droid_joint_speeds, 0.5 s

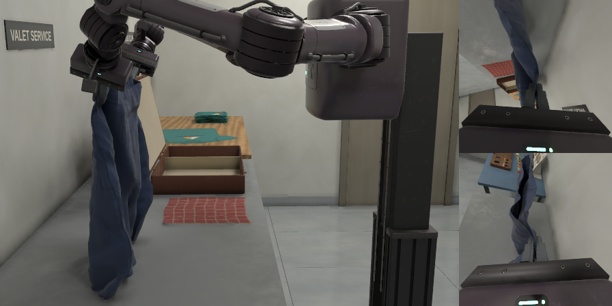R joints 79 48 -56 82 -75 18 28, 610 -146 458, 25 71 -66, 94 0 35, 3. L joints 86 52 -69 84 -67 25 32, 610 147 458, 24 -71 -66, 94 0 34, 3. Torso joints 876. Base. Camera 346 1251 571, -1 -98 -21, -100 1 0

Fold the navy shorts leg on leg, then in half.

[0.00, 0.00, 0.00, 0.00, 0.00, 0.00, 0.00, 1.00, 0.00, 0.00, 0.00, 0.00, 0.00, 0.00, 0.00, 1.00, 0.000, 0.000, 0.000, 0.000]
